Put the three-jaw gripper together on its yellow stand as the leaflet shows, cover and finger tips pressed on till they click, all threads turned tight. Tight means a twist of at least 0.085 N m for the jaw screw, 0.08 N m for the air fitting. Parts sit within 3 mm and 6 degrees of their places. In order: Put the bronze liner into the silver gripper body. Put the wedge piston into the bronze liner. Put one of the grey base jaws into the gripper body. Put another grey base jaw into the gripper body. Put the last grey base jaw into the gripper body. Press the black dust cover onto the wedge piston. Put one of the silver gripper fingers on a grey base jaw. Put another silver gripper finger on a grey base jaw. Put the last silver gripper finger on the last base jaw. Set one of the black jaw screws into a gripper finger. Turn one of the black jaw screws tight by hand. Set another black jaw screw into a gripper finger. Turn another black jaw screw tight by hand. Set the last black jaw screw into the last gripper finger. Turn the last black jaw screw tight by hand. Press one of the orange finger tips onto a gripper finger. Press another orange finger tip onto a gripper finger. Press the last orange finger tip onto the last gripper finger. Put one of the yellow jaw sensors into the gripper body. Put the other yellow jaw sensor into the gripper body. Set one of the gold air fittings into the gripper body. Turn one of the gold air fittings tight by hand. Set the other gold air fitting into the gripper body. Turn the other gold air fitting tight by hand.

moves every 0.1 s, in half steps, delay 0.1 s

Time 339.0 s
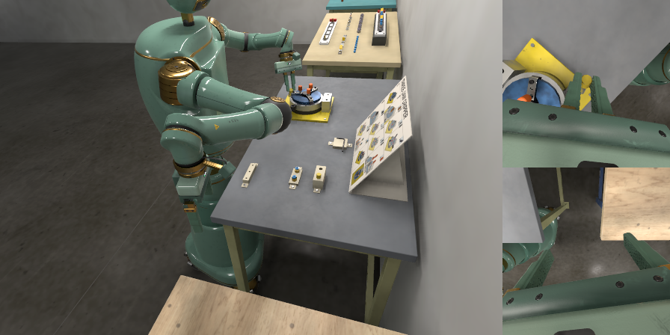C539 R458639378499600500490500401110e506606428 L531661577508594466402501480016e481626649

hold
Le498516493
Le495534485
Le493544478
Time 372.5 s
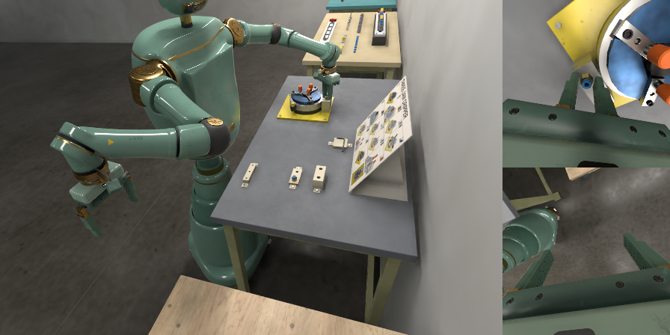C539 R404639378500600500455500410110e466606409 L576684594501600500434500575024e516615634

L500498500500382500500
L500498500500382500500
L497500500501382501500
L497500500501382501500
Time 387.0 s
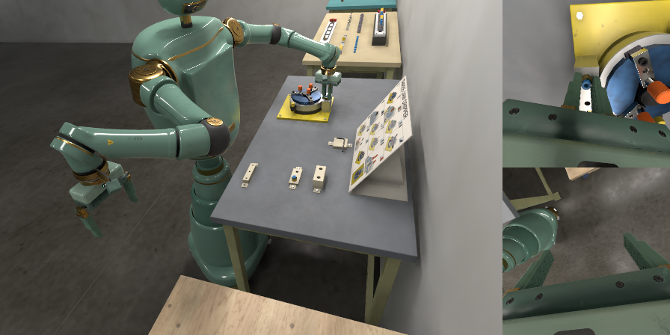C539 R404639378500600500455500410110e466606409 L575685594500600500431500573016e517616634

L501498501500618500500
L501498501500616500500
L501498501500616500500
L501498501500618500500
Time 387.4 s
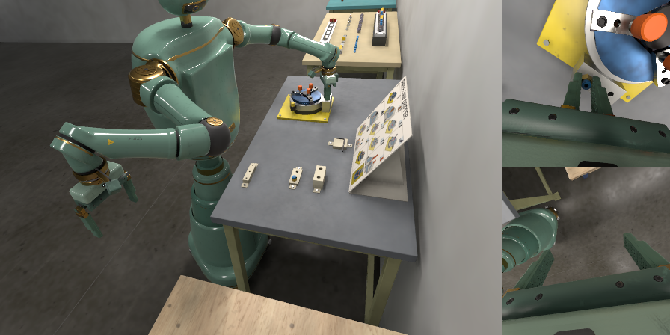C539 R404639378500600500455500410110e466606409 L575685594501600500503500600016e516616634

L501498501500602500510
L501498501500516500508
L500500500499428501500
L500500500500390500500
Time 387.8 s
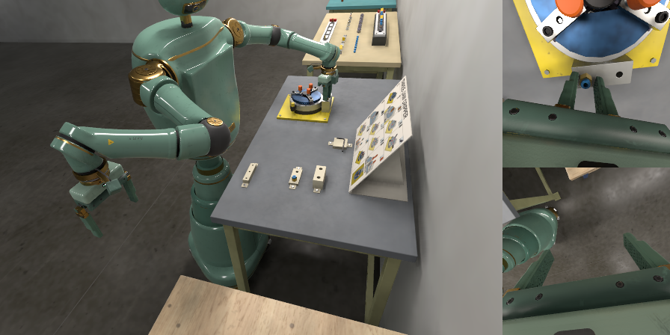C539 R404639378500600500455500410110e466606409 L576684594501600500549500587024e516617634

L500500500500382500500
L497498500500382500500
L499498501501382499500
L500500500501384499500
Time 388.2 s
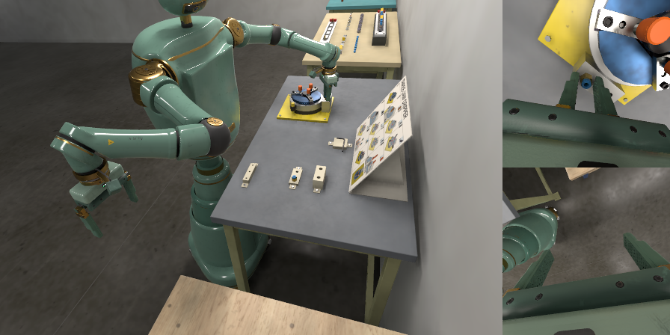C539 R404639378500600500455500410110e466606409 L576684594501600500463500593024e516615634

L499500499500384500500
L500498500500382500500
L499498501500382500500
L499500501500384500500
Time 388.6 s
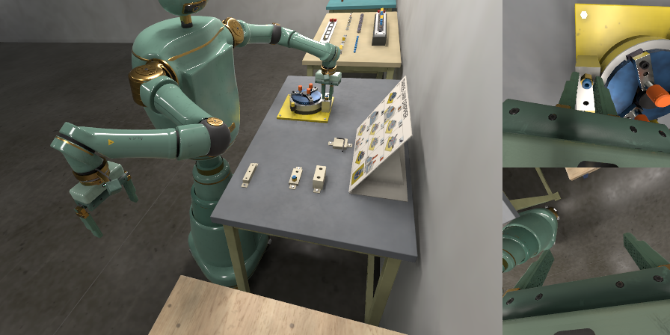C539 R404639378500600500455500410110e466606409 L576684594500600501404500529024e517615634

L500500500500384500500
L499500499500382500500
L499500499500382500500
L500498500500384500500
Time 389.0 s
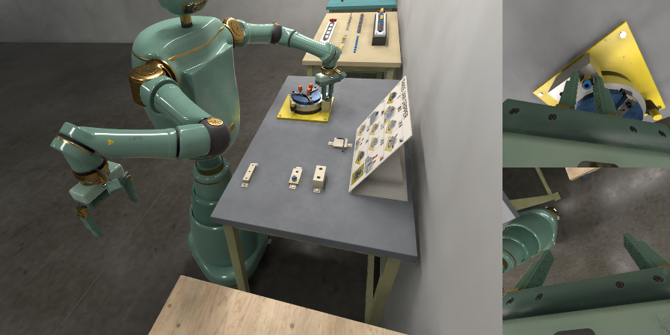C539 R404639378500600500455500410110e466606409 L576685594500600501412500452024e517614634

L499498501500384500500
L500498500500382500500
L500500500500382500500
L499500499500384500500
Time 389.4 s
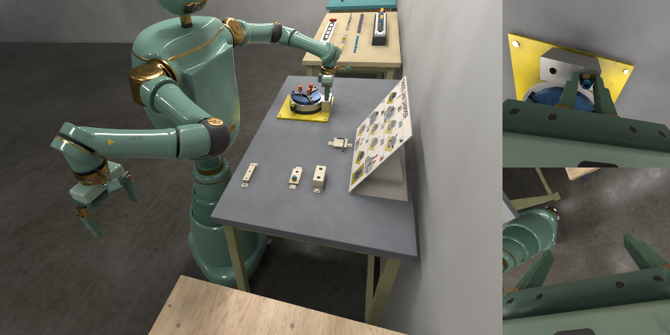C539 R404639378500600500455500410110e466606409 L576684594500600500482500402024e517613634

L500498500500382500500
L500498500500382500500
L499500501500384500500
L499500501500384500500
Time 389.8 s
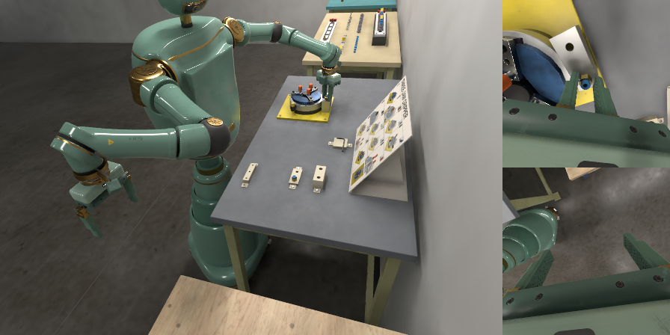C539 R404639378500600500455500410110e466606409 L576684594499600500566500425024e518613634

L500498500500390500500
L499498499500432500500
hold
L500500500
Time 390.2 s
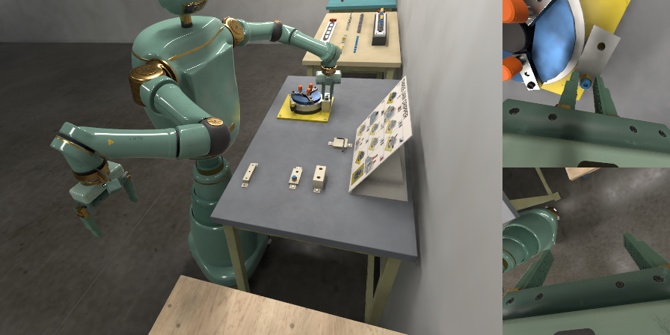C539 R404639378500600500455500410110e466606409 L575684594499600499599500490024e518612634

L500500500500500500500
hold
hold
L500500500500550500476
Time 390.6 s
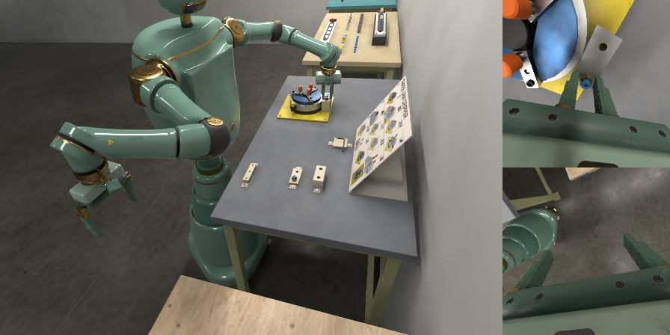C539 R404639378500600500455500410110e466606409 L576684594499600499600501490024e518612634

L500500500500598500500
L500500500499612499500
L500500500499614499500
L500500500500614500500
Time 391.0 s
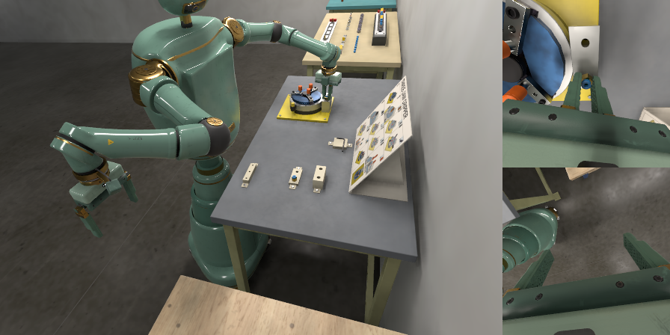C539 R404639378500600500455500410110e466606409 L575685594499600499578500437016e518612634

L500498500500614500500
L500498500500614500500
L500498500500614500500
L500498500500614500500
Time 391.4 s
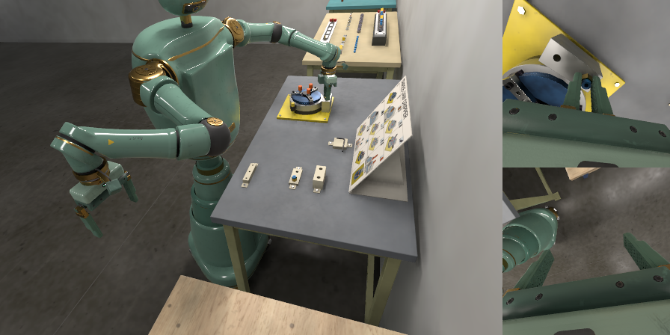C539 R404639378499600500455500410110e466606409 L575685594499600500491500400016e517614634

L501498501500614500500
L501498501499614501500
L501498501500614500500
L501498501500614500500
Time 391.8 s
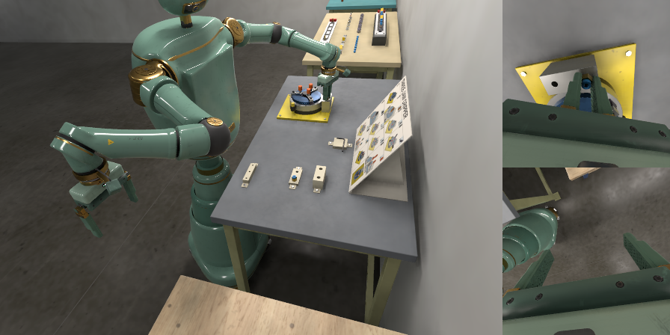C539 R404639378500600500455500410110e466606409 L575685594499600500424500434016e517614634

L501498501500614500500
L501498501500612500500
L501498501500612500500
L501498501500606500500
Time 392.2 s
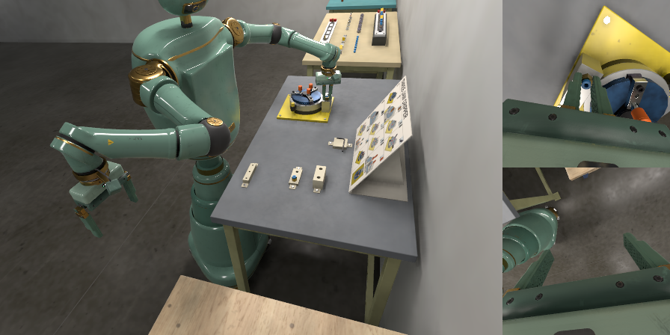C539 R404639378500600500455500410110e466606409 L575685594500600501401500516016e517615634

L501498501500596500500
L501498501500574500500
L501498501500554500500
L501498501500540500500
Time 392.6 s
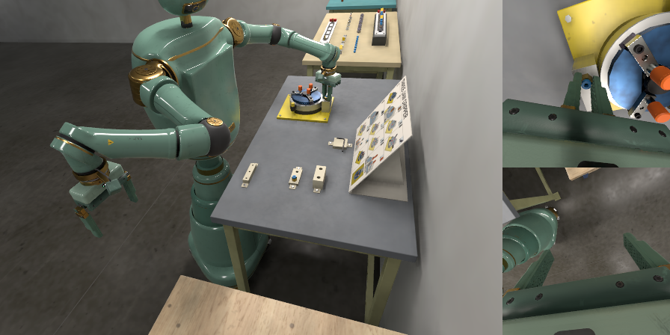C539 R404639378500600500455500410110e466606409 L575685594501600501435500576016e517616634

L501498501500530500500
L501498501500518500500
L501498501500510500500
L501498501500508500500
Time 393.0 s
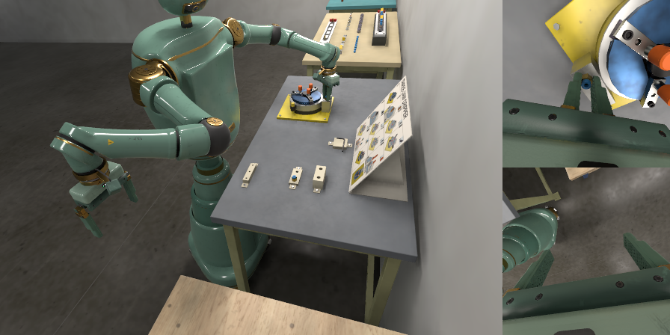C539 R404639378500600500455500410110e466606409 L575685594501600501455500589016e516616634

L501498501500508500500
L501498501500508500500
L501498501500508500500
L501498501500508500500
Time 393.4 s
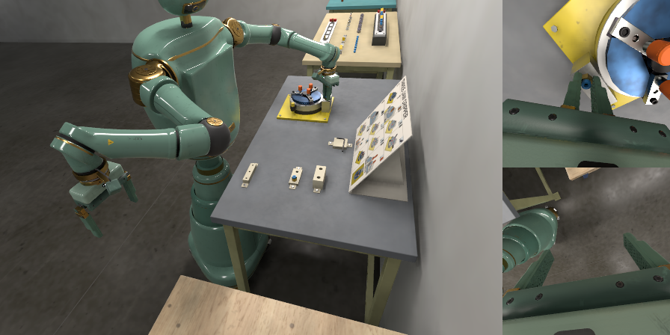C539 R404639378500600500455500410110e466606409 L575685594501600501461500592016e516616634

L500500500500498500500
hold
hold
hold
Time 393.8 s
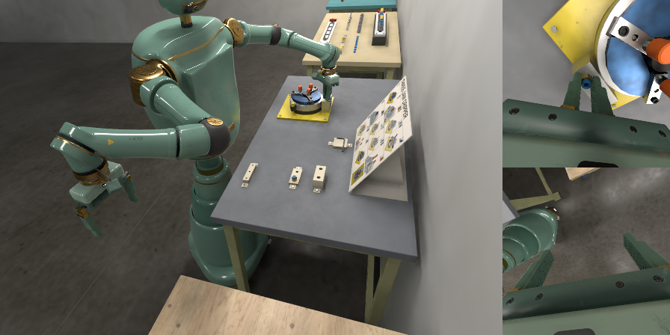C539 R404639378500600500455500410110e466606409 L576685594501600501461500592016e516616634

hold
L500500500500500500511
hold
hold
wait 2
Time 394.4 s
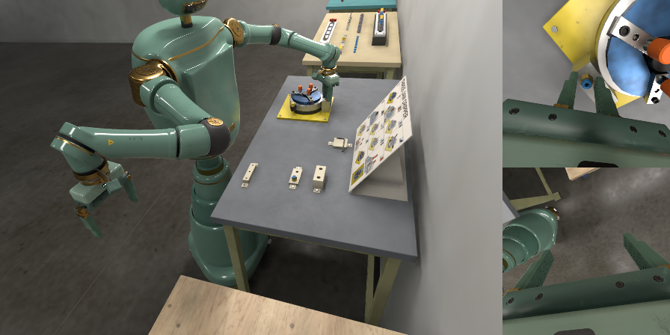C539 R404639378500600500455500410110e466606409 L576685594501600501461500592027e516616634

hold
hold
hold
L497498503
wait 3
L500468500
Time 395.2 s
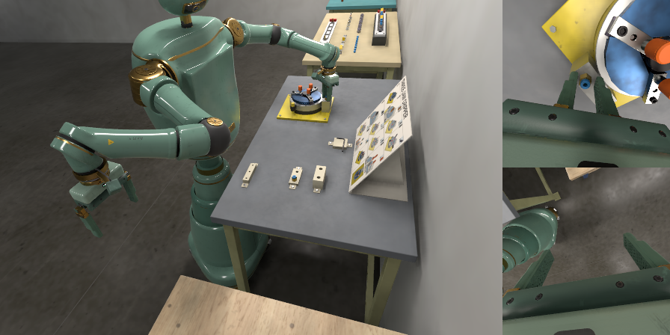C539 R404639378500600500455500410110e466606409 L575685594501600501461500592027e516616634

L497438492500498500507
L478438453500494500500
L462454411500490500500
L453474392500488500500
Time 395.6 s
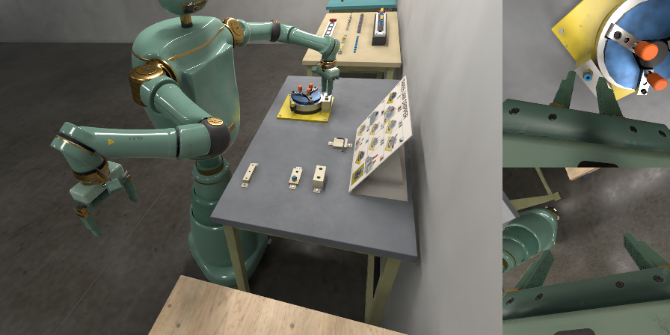C539 R404639378500600500455500410110e466606409 L573675590501600500459500591034e517612635

L451488387499490501500
L451496387499492501500
L450500389499492501500
L450504389499492501500
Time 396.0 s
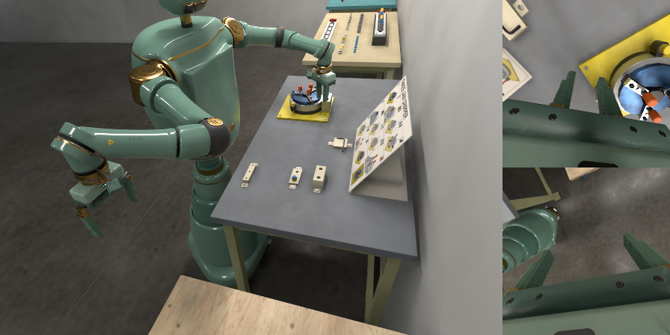C539 R404639378499600500455500410110e466606409 L562671562501600500451500587034e525621622

L450508389500492500500
L450510389500492500500
L451512390499492501500
L451514390499494501500
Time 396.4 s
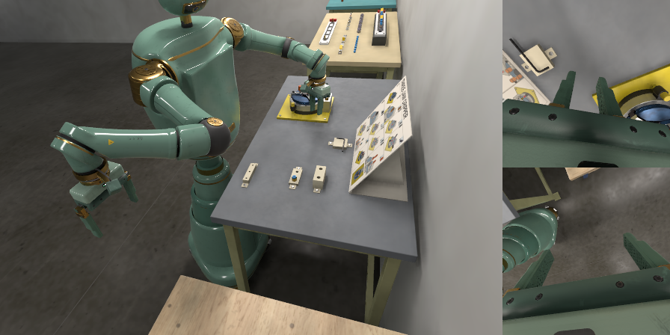C539 R404639378499600500455500410110e466606409 L553673541501600501447500585034e532626609

L451514390500494500500e516530400
L451516390500492500500e508530396
L450518392497492500500
L450520392497494500500
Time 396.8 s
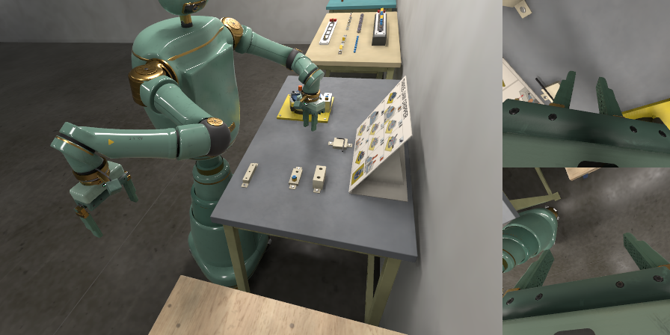C539 R404639378499600500455500410110e466606409 L541677513500600501441499581034e536633581

L453520392497494500500
L453524392499492499500e474520395
L453526394499492499500e466520398
L455526404497494500500e462516408
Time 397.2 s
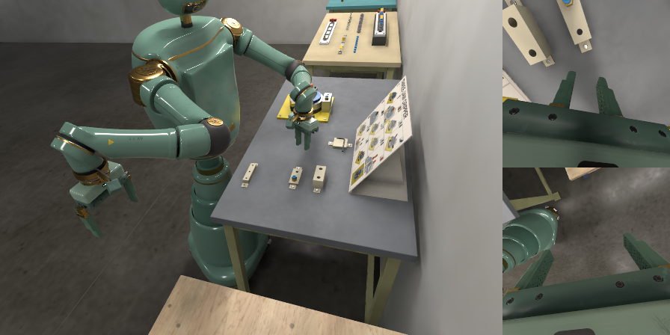C539 R404639378499600500455500410110e466606409 L533682492500600501438499578034e534636563

L462526417497494500500e460512420
L472526433497494500500
L478524453
L488514475499498499500
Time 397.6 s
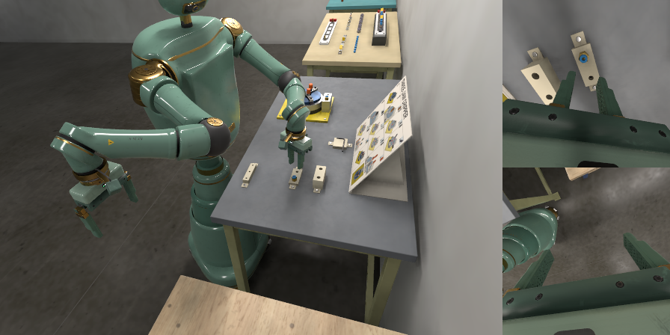C539 R404639378499600500455500410110e466606409 L524687473500600501434499575034e525638545

hold
hold
L501500501499500501500
hold
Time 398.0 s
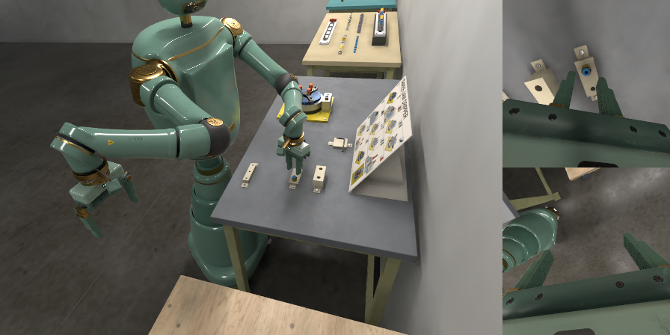C539 R404639378499600500455500410110e466606409 L523689469500600500433500575034e523639542

hold
L499518501
L499538501500498500500
L499542501
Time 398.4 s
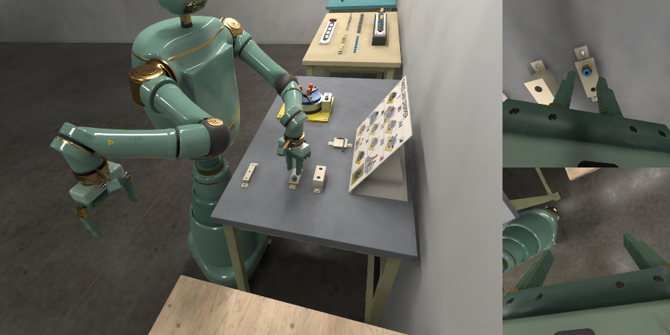C539 R404639378500600500455500410110e466606409 L523692469500600500433500574034e522640542

L499538501
L500526500
L500512500
hold
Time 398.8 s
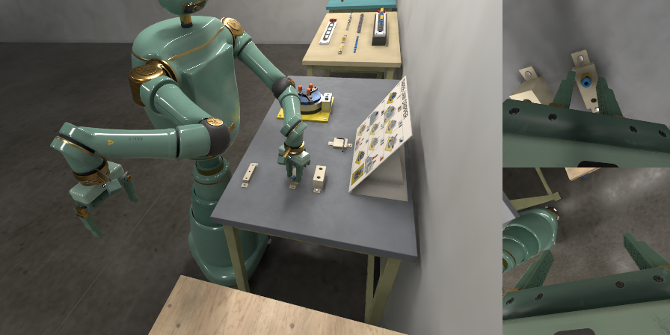C539 R404639378500600500455500410110e466606409 L523699469500600500433499574034e520643541

hold
L500500503499500499466
hold
hold
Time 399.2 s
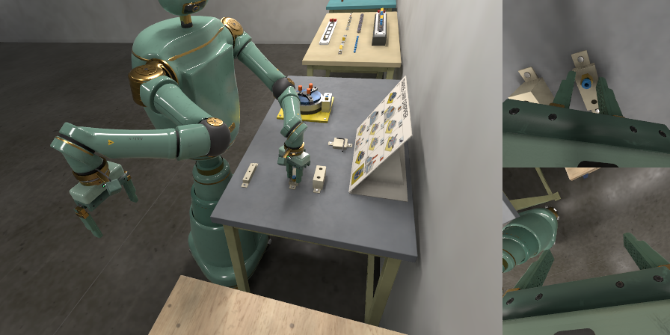C539 R404639378500600500455500410110e466606409 L523700469500600500433500574032e520643542

hold
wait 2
L500470500
L500446503500494500500
L506448517501472501500
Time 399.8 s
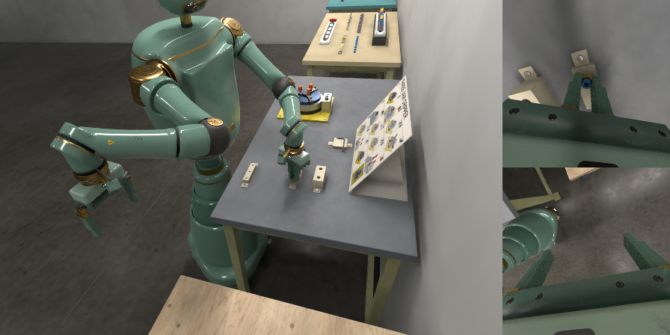C539 R404639378500600500455500410110e466606409 L523695469501600499432501574016e522641543

L514462535501448501500
L517468543501438501500
L520466549501434501500
L530458568501422501500
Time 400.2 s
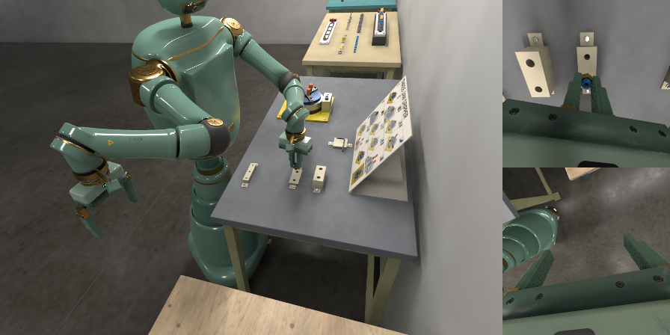C539 R404639378500600500455500410110e466606409 L526687477500600499410501543016e529638551

L538454592501410501500
L546454607501404501500e547462600
L547458614503404503500e538458606
L547460617503404503500e530454612
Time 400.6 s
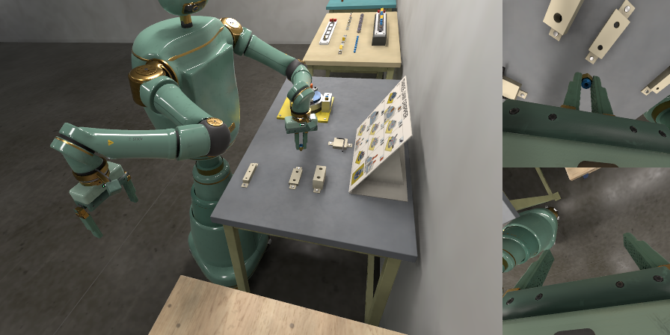C539 R404639378500600500455500410110e466606409 L534677497501600499403501477016e538630572

L549464618501406501500e516452615
L549468618501408501500e503452615
L550472620501408501500e493452614
L550476620501408501500e482454611
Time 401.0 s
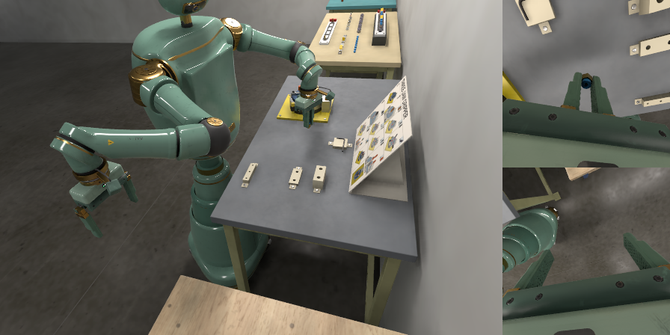C539 R404639378500600500455500410110e466606409 L545670523501600499441500419016e539620598

L550478620501410501500e472456605
L550482620501410501500
L550486620501410501500
L550490620501412501500
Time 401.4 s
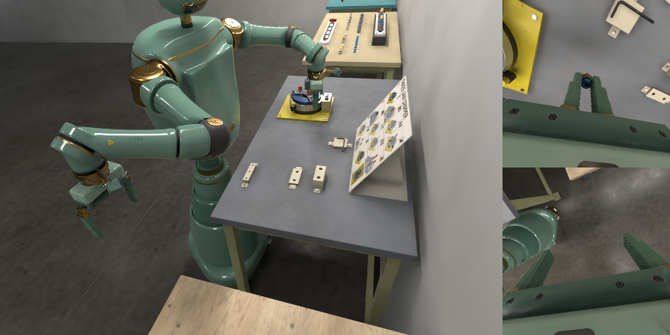C539 R404639378500600500455500410110e466606409 L556665549500600500507500400016e531611620

L550496620501412499500
L550502620501410499500
L549508621501410499500
L549516618501412499500
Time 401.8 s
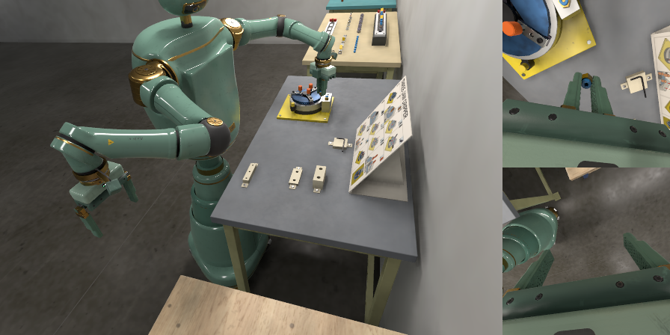C539 R404639378500600500455500410110e466606409 L566665576500600500569500428016e520603633

L547526614500412500500
L544538603500418500500
L536548588501428499500
L527552565503444500500
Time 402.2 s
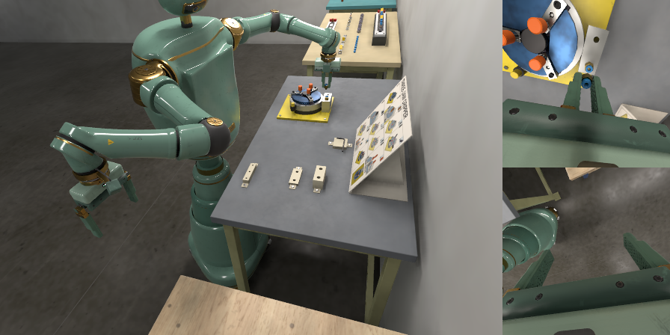C539 R404639378500600500455500410110e466606409 L575671597499600499597501478016e516602637

L517548543501460499500
L508528521501478499500
hold
hold
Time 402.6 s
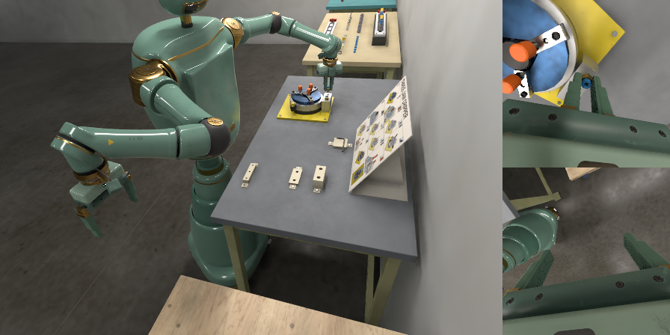C539 R404639378500600500455500410110e466606409 L579680608500600500599500511016e517604637

hold
hold
hold
L500500497
hold
